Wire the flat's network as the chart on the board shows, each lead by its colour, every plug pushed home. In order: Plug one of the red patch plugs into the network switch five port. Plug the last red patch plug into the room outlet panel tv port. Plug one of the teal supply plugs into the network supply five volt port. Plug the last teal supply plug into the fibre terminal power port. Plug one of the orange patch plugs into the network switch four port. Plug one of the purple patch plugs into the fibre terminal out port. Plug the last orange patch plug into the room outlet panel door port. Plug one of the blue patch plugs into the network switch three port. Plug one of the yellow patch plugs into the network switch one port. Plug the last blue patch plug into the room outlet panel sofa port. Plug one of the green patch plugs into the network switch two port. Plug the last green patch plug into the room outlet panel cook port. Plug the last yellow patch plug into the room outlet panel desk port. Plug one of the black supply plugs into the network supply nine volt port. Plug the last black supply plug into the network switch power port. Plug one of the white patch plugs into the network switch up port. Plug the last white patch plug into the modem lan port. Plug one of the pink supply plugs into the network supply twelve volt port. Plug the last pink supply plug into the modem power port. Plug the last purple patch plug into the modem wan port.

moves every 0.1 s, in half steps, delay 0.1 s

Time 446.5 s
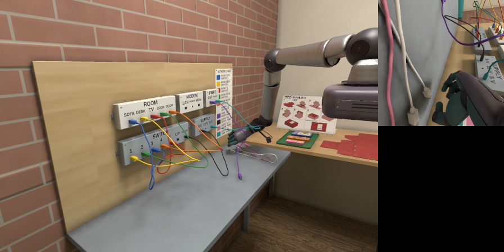C513 R556603551448567554428499431014t517526606i517567607m506543574r490540566l479539560e595490501

R499542488
R500538491
R502530496
R502520496
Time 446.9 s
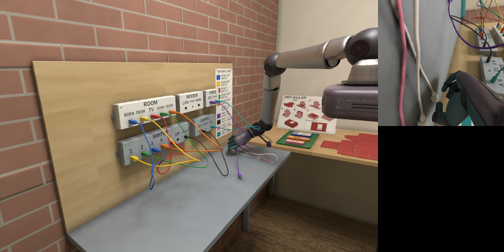C513 R556609549449567554427500432014t517526606i517567607m506543574r490540566l479539560e595495501

hold
hold
hold
hold
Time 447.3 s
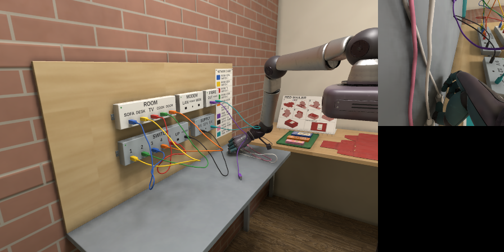C513 R556611549449567554427500432014t517526606i517567607m506543574r490540566l479539560e596497501

Rt500505500i500495500
hold
Ri500495500
Ri500495500
Rt500501500i500495500
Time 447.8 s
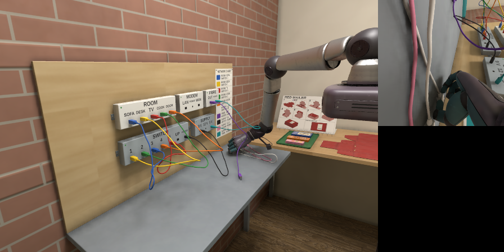C513 R556611549449567554427500432007t517531606i518562608m506543574r490540566l479539560e596497501

Rt500502500i500495500
Rt500503500i500495500
Rt500501500i500499500
Rt501509495i502491494m500500498r500500499l500501499
